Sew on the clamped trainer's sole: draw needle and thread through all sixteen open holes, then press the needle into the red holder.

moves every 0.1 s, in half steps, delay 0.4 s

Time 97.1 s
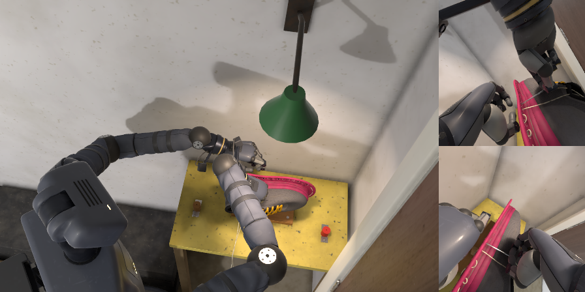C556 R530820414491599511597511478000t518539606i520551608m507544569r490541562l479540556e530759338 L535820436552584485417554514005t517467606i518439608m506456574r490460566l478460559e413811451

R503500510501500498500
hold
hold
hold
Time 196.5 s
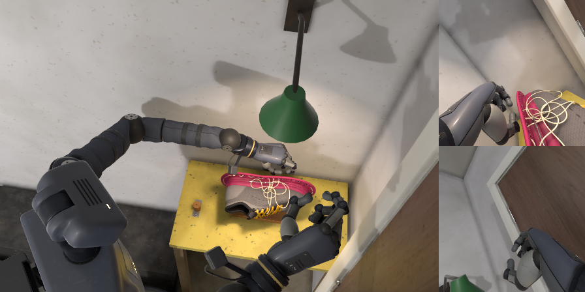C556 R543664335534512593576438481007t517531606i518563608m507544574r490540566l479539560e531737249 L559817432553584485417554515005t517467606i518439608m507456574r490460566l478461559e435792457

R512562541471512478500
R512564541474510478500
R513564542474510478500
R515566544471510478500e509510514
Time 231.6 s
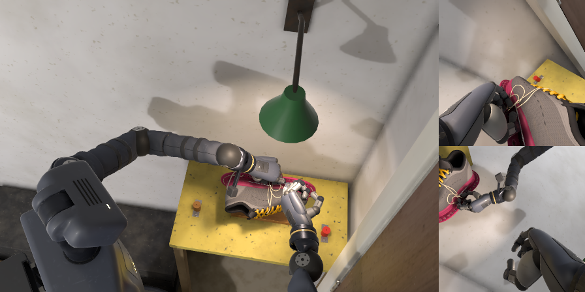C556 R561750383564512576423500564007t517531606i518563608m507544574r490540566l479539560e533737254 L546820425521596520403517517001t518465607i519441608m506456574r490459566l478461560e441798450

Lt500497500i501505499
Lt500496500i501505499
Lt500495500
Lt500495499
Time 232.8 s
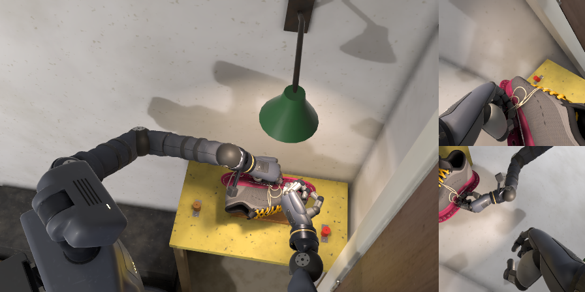C556 R561750383564512576423500564007t517531606i518563608m507544574r490540566l479539560e533737254 L546820425521596520403517517000t518460607i520450608m506456572r490459564l479460558e441798450

L503472492m500500497r500500497l500500498
L503476492m500500497l500500498
L502486494m500500497r500499497l500499498
Lm500500497l500499498
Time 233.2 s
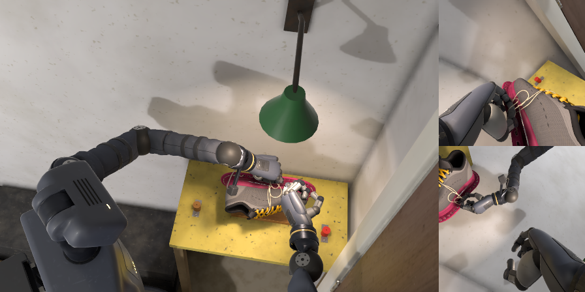C556 R561750383564512576423500564007t517531606i518563608m507544574r490540566l479539560e533737254 L546815424521596520403517517000t518460607i520450608m506456569r490460561l479460555e443796450

hold
Lm500499498r500499499l500499499
L498498499l500499499
Lr499499499
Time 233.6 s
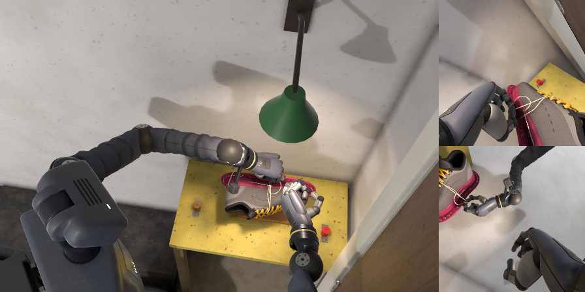C556 R561750383564512576423500564007t517531606i518563608m507544574r490540566l479539560e533737254 L546811423520596520403517517000t518460607i520450608m506456565r490459558l479460553e445795450

L498496499r499499499
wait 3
L498498496503500510500t501492495i501507494m500500501r500500501
L497498498504500521500t500498497i500500497m500501505r500501502l501502502
L496496499505500524500t500505499i499492499m500502508r500502505l500501504
L496492499503500522500t500508500i498490500m500500506r500502508l500502505
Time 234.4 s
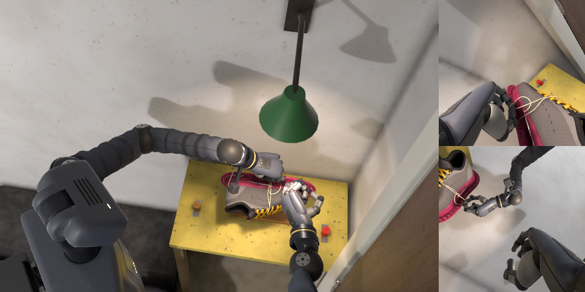C556 R561750383564512576423500564007t517531606i518563608m507544574r490540566l479539560e533737254 L546811423520596520403517517000t518460607i520450608m506455563r490457556l478458551e445795450

L493492500503500520500i498490501m500500506r500501507
L492492501502500517500i499494500m500501504l501500502
L494490501503500512500t500501500i499497499m500500503r500500502l501500502
L496490499
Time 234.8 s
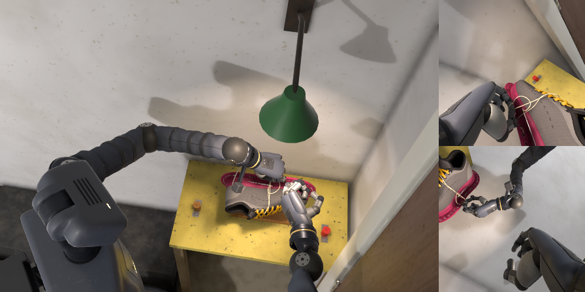C556 R561750383564512576423500564007t517531606i518563608m507544574r490540566l479539560e533737254 L545811423507597523402503518000t518462606i519445608m506457569r490459560l478460554e451790449

L497494500500500503500i500501500l500500502
Li500502500l500500502
Li500503500
hold
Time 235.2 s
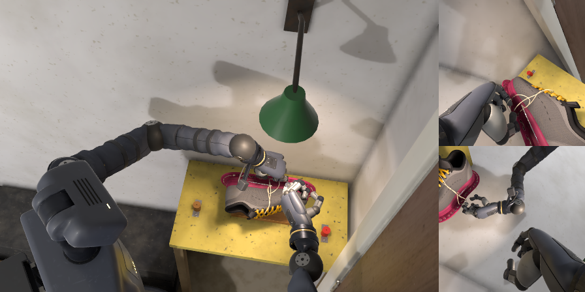C556 R561750383564512576423500564007t517531606i518563608m507544574r490540566l479539560e533737254 L544809423497597525402492517005t518467607i518437608m506457574r490460566l479461557e454787448

Li500501500
hold
hold
hold
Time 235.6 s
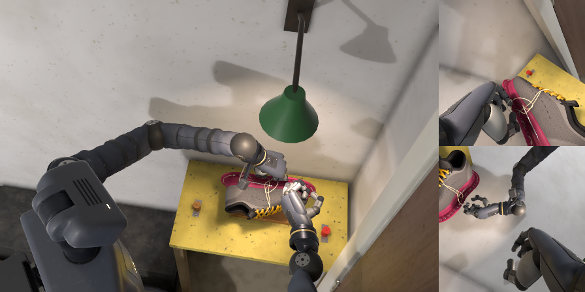C556 R561750383564512576423500564007t517531606i518563608m507544574r490540566l479539560e533737254 L544808423496597524402491518005t518467606i518438608m506456574r490460566l478461559e454787448

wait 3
Lt500496500i501505500
hold
Li501505500
Lt500498500i500505500
Li500505500
L500500500t500498500i501505499
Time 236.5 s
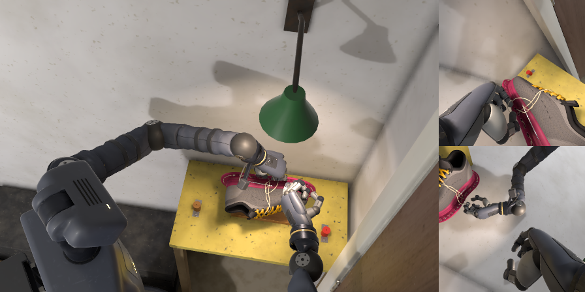C556 R561750383564512576423500564007t517531606i518563608m507544574r490540566l479539560e533737254 L544808423496597524402491518000t518464607i519442608m506456574r490460566l478461560e454787448

Lt500498500i501505499
Lt500496500i501505499
Lt500495500
Lt500495499
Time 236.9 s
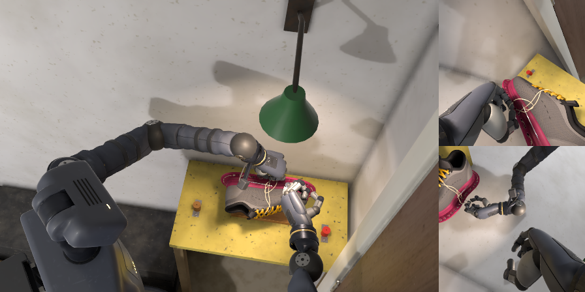C556 R561750383564512576423500564007t517531606i518563608m507544574r490540566l479539560e533737254 L544809423496597524402491518000t518462607i519448608m506456574r490460566l478461560e454787448

Lt500494499
Lt500494499i500503498
L500494500500500497500t500493499
L502484497497500490500t501496497i500504497
L504468495493502482500t502492494i502508494m500500498r500500498l501500498e486498512
L505456494491502476500t503488491i503513491m500500497r500500497e481498516
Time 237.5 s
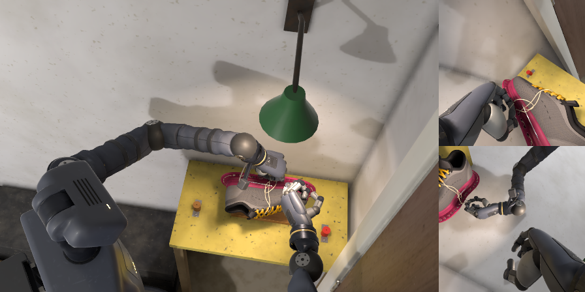C556 R561750383564512576423500564007t517531606i518563608m507544574r490540566l479539560e533737254 L544809423496597524402491518000t517459608i520449609m506456574r490460566l478461560e454787448

L508446493489502472500t502486491i503513490m500500497l501500497
L509444492487504468500m500500497r500500497
L510442490487504468500i503513491m500500497r500500497l501500498
L510440490487504468500m500500497r500500497l501500498
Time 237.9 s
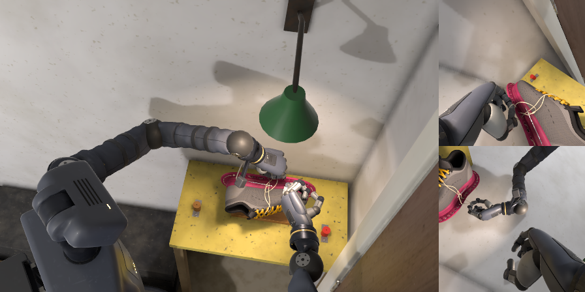C556 R561750383564512576423500564007t517531606i518563608m507544574r490540566l479539560e533737254 L545802422508598520402504519000t517459607i519449608m507456572r490460564l479461558e452787450

L512436491487504468500m500500497r500500497l500500498
L512434491487504468500m500500497l500500498
L512432491488504469500m500500497r500499497l500500498
L512432491489502472500m500500497l500499498
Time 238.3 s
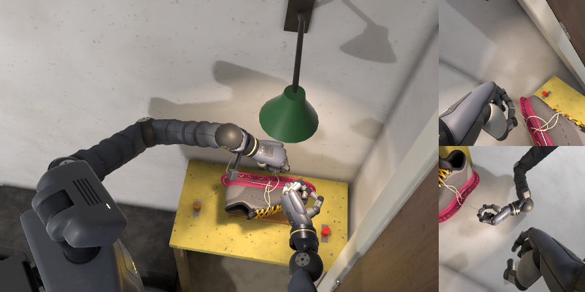C556 R561750383564512576423500564007t517531606i518563608m507544574r490540566l479539560e533737254 L548789420531594510406529520000t517458607i519449608m507456569r490460561l479461555e448789452

L512432491490502473500m500500497
L512432491490504473500m500499498r500499499l500499499
L513432492489504474500l500499499
L513432492491502476500r500499499
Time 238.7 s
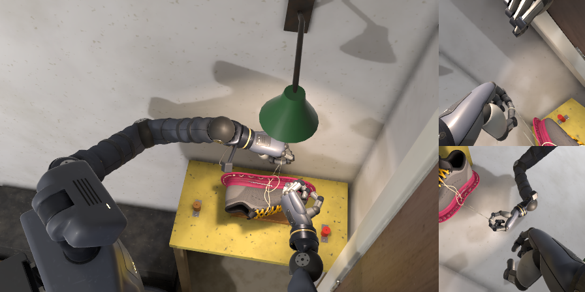C556 R561750383564512576423500564007t517531606i518563608m507544574r490540566l479539560e533737254 L552774418552585501416551518000t517458607i519449608m507456565r490460558l479460553e447790452

L513434492491502476500r499499499l500499499
L513436492491502478500r499499499
L512444494492502481500r500498499
L509454494493502482500
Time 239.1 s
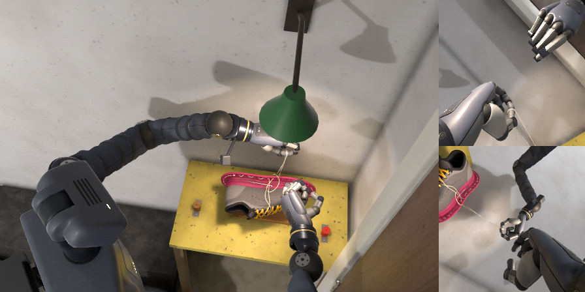C556 R561750383564512576423500564007t517531606i518563608m507544574r490540566l479539560e533737254 L555759416568573494428568516000t517458607i519449608m507455563r490459557l478459551e449790450

L507460498495502486500r500499500
L505464496497502488500
L505468496497500488500
L507470498494500488500
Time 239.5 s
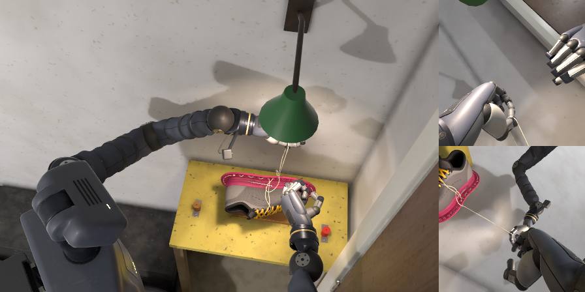C556 R561750383564512576423500564007t517531606i518563608m507544574r490540566l479539560e533737254 L558746414578562489439578512000t517458607i519449608m507455563r490457556l478458551e452789448

L507470498496502489500
L505474496497502490500
L502482497498500493500
hold
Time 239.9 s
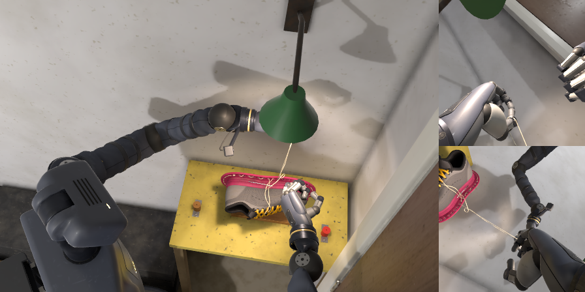C556 R561750383564512576423500564007t517531606i518563608m507544574r490540566l479539560e533737254 L559739413583554486447584510000t517458607i519449608m507455563r490457556l478458551e455789447

L500498500
hold
hold
hold
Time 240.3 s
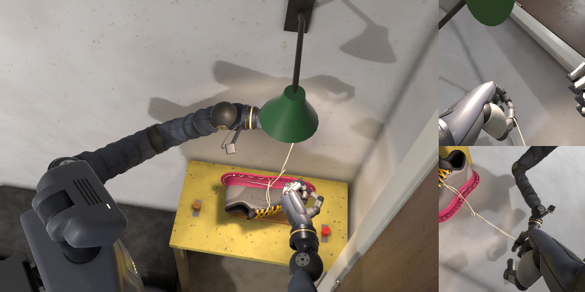C556 R561750383564512576423500564007t517531606i518563608m507544574r490540566l479539560e533737254 L560734413585550485451587509000t517458607i519449608m507455563r490457556l478458551e456788446

hold
hold
hold
hold
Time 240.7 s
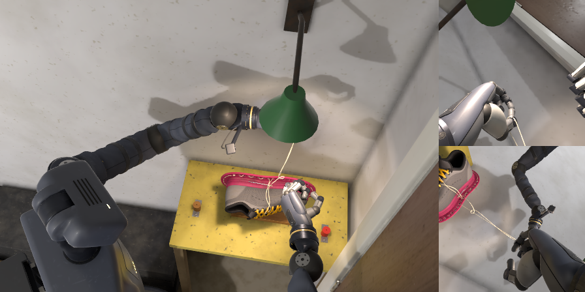C556 R561750383564512576423500564007t517531606i518563608m507544574r490540566l479539560e533737254 L561734413585550485451587509000t517458607i519449608m507455563r490457556l478458551e456788446

hold
hold
hold
hold
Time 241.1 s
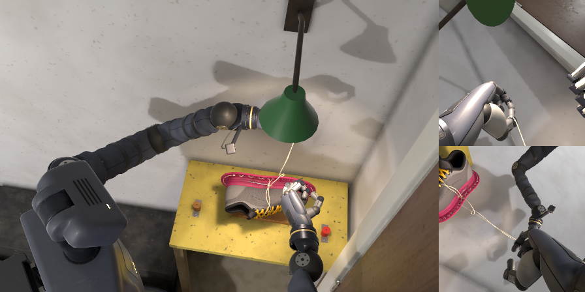C556 R561750383564512576423500564007t517531606i518563608m507544574r490540566l479539560e533737254 L560734413585550485451587509000t517458607i519449608m507455563r490457556l478458551e456788446

hold
hold
hold
hold
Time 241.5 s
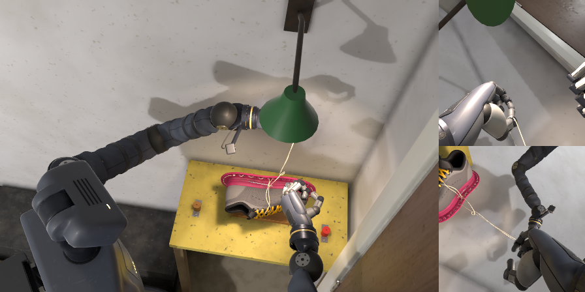C556 R561750383564512576423500564007t517531606i518563608m507544574r490540566l479539560e533737254 L560734413585550485451587509000t517458607i519449608m507455563r490457556l478458551e456788446

hold
hold
hold
hold
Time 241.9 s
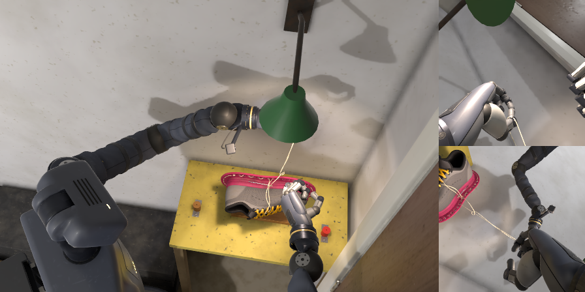C556 R561750383564512576423500564007t517531606i518563608m507544574r490540566l479539560e533737254 L560734413585550485451587509000t517458607i519449608m507455563r490457556l478458551e456788446

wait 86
L497494500
L496488499
L494486501
L494486501
L494484501
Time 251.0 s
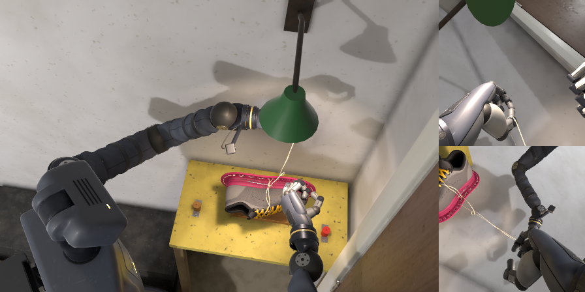C556 R561750383564512576423500564007t517531606i518563608m507544574r490540566l479539560e533737254 L560734413585550485451587509000t517458607i519449608m507455563r490457556l478458551e456788446

L494484501
L494486501
L494486501
L494486501
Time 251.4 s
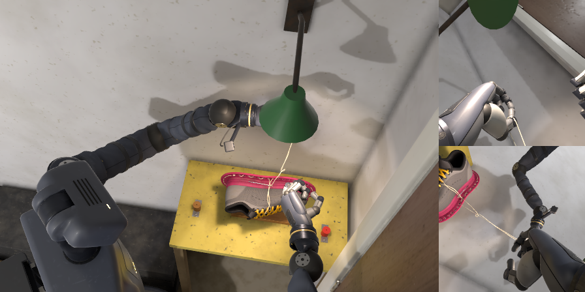C556 R561750383564512576423500564007t517531606i518563608m507544574r490540566l479539560e533737254 L559731413585550485451587509000t517458607i519449608m507455563r490457556l478458551e457786446

L494486501
L496488502
L497490500
hold
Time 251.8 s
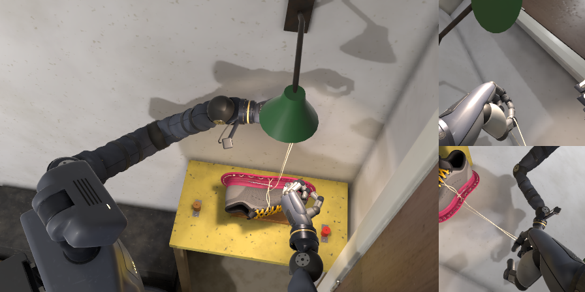C556 R561750383564512576423500564007t517531606i518563608m507544574r490540566l479539560e533737254 L558728413585550485451587509000t517458607i519449608m507455563r490457556l478458551e457785447

L498498499
hold
hold
hold
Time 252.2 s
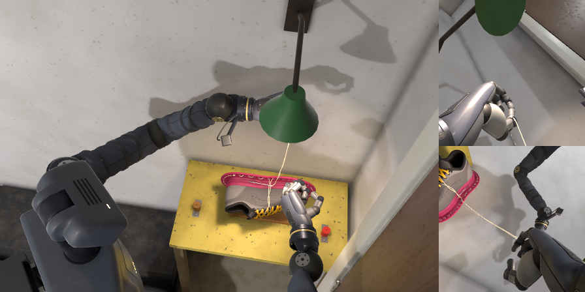C556 R561750383564512576423500564007t517531606i518563608m507544574r490540566l479539560e533737254 L558726413585550485451587509000t517458607i519449608m507455563r490457556l478458551e458783447

hold
hold
hold
hold
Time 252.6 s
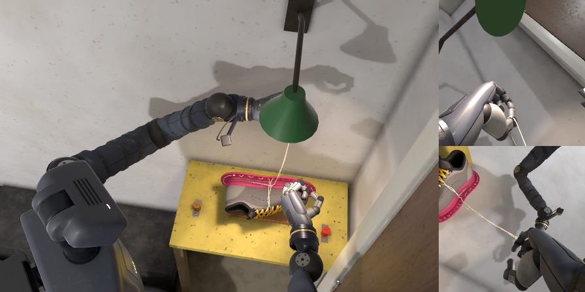C556 R561750383564512576423500564007t517531606i518563608m507544574r490540566l479539560e533737254 L557726413585550485451587509000t517458607i519449608m507455563r490457556l478458551e458783447

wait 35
L497494500
L496488502
L494484501
L494486501
L494486501
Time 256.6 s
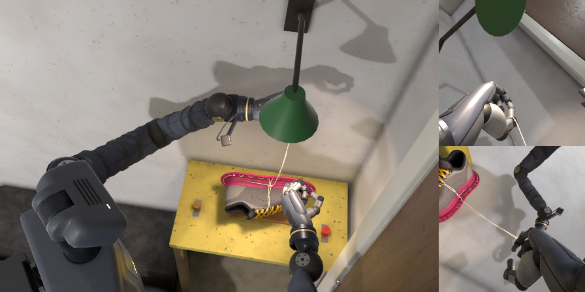C556 R561750383564512576423500564007t517531606i518563608m507544574r490540566l479539560e533737254 L557726413585550485451587509000t517458607i519449608m507455563r490457556l478458551e458783447

L494486501
L494484501
L494484501
L494484501
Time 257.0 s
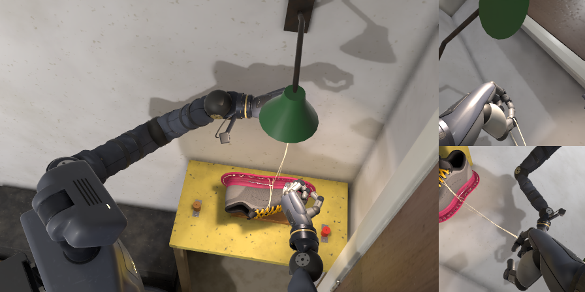C556 R561750383564512576423500564007t517531606i518563608m507544574r490540566l479539560e533737254 L556723413585550485451587509000t517458607i519449608m507455563r490457556l478458551e458781448

L494486501
L494488501
L496490499
L497492500
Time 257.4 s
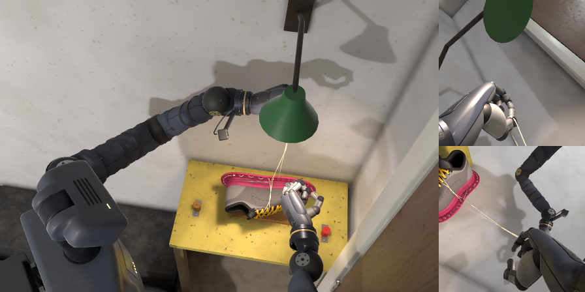C556 R561750383564512576423500564007t517531606i518563608m507544574r490540566l479539560e533737254 L555720413585550485451587509000t517458607i519449608m507455563r490457556l478458551e459779448

hold
hold
hold
hold
